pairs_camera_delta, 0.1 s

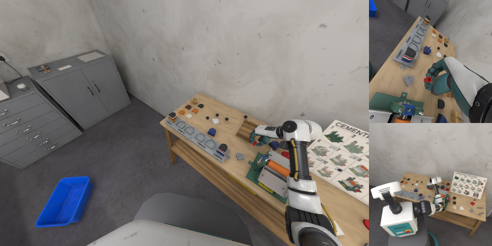R 379 104 658, 1 66 75, -65 -57 51, 9, tips 16 33 124, 23 59 125, 6 55 125, -10 42 56, -22 42 51. Base. Camera 727, 0 -66 -75

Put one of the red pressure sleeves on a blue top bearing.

position x=+35 y=+18 z=-47 rotation rx=+0.0 ry=-4.7 rz=-4.5 grip=-9 thumb thumb_x=+1 thumb_y=+13 thumb_z=-4 index index_x=-1 index_y=-7 index_z=-2 middle middle_x=+0 middle_y=-6 middle_z=-2 ring ring_x=-1 ring_y=+0 ring_z=+0 little little_x=+0 little_y=+0 little_z=+0 | base forward=+0 left=+0 turn_left=+0.0
